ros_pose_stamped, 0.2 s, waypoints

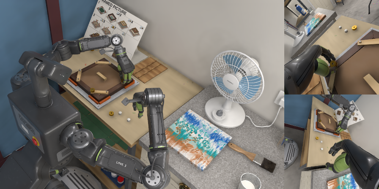R 332 -238 196, 0 0 -100, 49 87 0, 31, tips 15 24 124, 23 70 125, 6 70 125, -10 41 66, -21 39 59. L 533 64 63, -1 0 -100, 15 99 0, 17, tips 14 -30 124, 24 -62 126, 6 -61 125, -9 -41 57, -21 -41 52. Base. Camera -358 -825 1191, 55 46 -70, 70 -71 8
right_pose: {position: {x: 0.3321, y: -0.2384, z: 0.1964}, orientation: {x: 0.256, y: 0.967, z: -0.002, w: 0.001}}
right_gripper: {position: 0.0308}
right_thumb: {thumb_x: 0.0150, thumb_y: 0.0239, thumb_z: 0.1243}
right_index: {index_x: 0.0233, index_y: 0.0697, index_z: 0.1251}
right_middle: {middle_x: 0.0061, middle_y: 0.0696, middle_z: 0.1255}
right_ring: {ring_x: -0.0098, ring_y: 0.0406, ring_z: 0.0657}
right_little: {little_x: -0.0211, little_y: 0.0395, little_z: 0.0593}
left_pose: {position: {x: 0.5330, y: 0.0644, z: 0.0625}, orientation: {x: -0.077, y: -0.997, z: 0.000, w: 0.007}}
left_gripper: {position: 0.0170}
left_thumb: {thumb_x: 0.0144, thumb_y: -0.0297, thumb_z: 0.1243}
left_index: {index_x: 0.0243, index_y: -0.0623, index_z: 0.1257}
left_middle: {middle_x: 0.0056, middle_y: -0.0611, middle_z: 0.1247}
left_ring: {ring_x: -0.0094, ring_y: -0.0410, ring_z: 0.0574}
left_little: {little_x: -0.0213, little_y: -0.0405, little_z: 0.0519}
base: {forward: 0.0000, left: 0.0000, turn_left: 0.000}

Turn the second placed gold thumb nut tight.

right_pose: {position: {x: 0.3320, y: -0.2383, z: 0.1969}, orientation: {x: 0.258, y: 0.966, z: -0.001, w: 0.001}}
right_thumb: {thumb_x: 0.0143, thumb_y: 0.0240, thumb_z: 0.1243}
right_index: {index_x: 0.0241, index_y: 0.0699, index_z: 0.1248}
right_middle: {middle_x: 0.0056, middle_y: 0.0698, middle_z: 0.1256}
right_ring: {ring_x: -0.0099, ring_y: 0.0397, ring_z: 0.0649}
right_little: {little_x: -0.0216, little_y: 0.0395, little_z: 0.0578}
left_pose: {position: {x: 0.5325, y: 0.0644, z: 0.0629}, orientation: {x: -0.211, y: -0.977, z: -0.001, w: 0.003}}
left_gripper: {position: 0.0160}
left_thumb: {thumb_x: 0.0144, thumb_y: -0.0287, thumb_z: 0.1243}
left_index: {index_x: 0.0243, index_y: -0.0633, index_z: 0.1257}
left_middle: {middle_x: 0.0056, middle_y: -0.0621, middle_z: 0.1248}
left_ring: {ring_x: -0.0094, ring_y: -0.0411, ring_z: 0.0572}
left_little: {little_x: -0.0209, little_y: -0.0403, little_z: 0.0520}
base: {forward: 0.0000, left: 0.0001, turn_left: 0.001}
